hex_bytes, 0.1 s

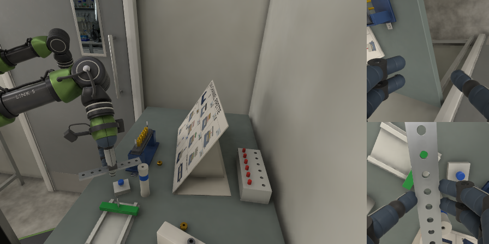R -186 368 426, -2 100 2, -46 -3 89, 22, tips 0 -20 145, 12 19 146, -12 19 147. L -400 333 855, 53 85 1, -77 48 42, 50, tips 0 34 146, 12 -33 147, -12 -33 147. Base. Camera 533, 1 47 88, 100 -2 0

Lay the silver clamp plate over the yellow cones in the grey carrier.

71A90281080581B68BF2580080080080080080080080080080080080080080080099C800800800800800800800800800800800800
